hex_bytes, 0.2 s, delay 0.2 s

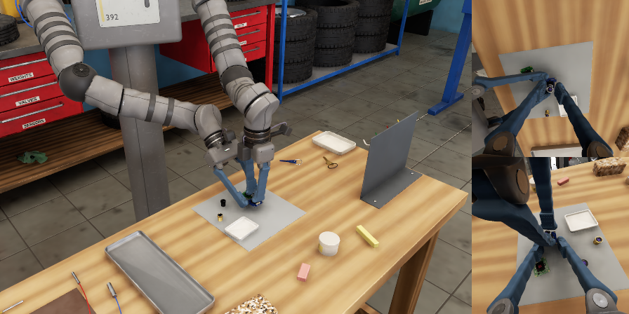R 33 673 903, 49 64 -59, -76 0 -65, 31. L 47 644 887, 0 100 0, 43 0 -90, 20. Camera 1414, 0 52 86, 100 0 0

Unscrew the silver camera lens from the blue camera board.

800800800800800800FFF8008008008037FEA6ED78
